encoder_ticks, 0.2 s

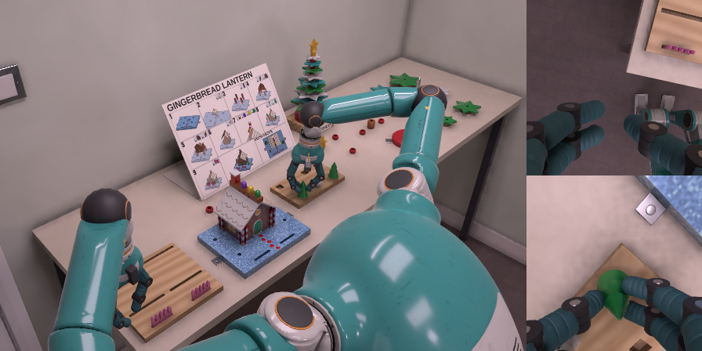R joints 101 106 -68 123 101 -79 8, 430 -350 55, 5 3 -100, 82 57 6, 13, tips 0 -16 145, 12 14 146, -12 13 146. L joints 133 108 -71 125 -61 104 -39, 372 328 204, 1 -1 -100, 0 -100 1, 15, tips 0 16 145, 12 -16 147, -12 -16 147. Torso joints 330. Base. Camera -187 671 937, 49 -65 -58, -80 -60 0
3192,3252,1270,3450,3203,1151,2136,13,0,-16,145,12,14,146,-12,13,146,3557,3275,1237,3468,1355,3226,1601,15,0,16,145,12,-16,147,-12,-16,147,330,0,0,2048

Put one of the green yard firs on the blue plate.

3193,3252,1271,3450,3204,1150,2135,0,0,-10,143,12,11,145,-12,8,145,3557,3275,1237,3468,1355,3226,1601,15,0,16,145,12,-16,147,-12,-16,147,330,0,0,2048
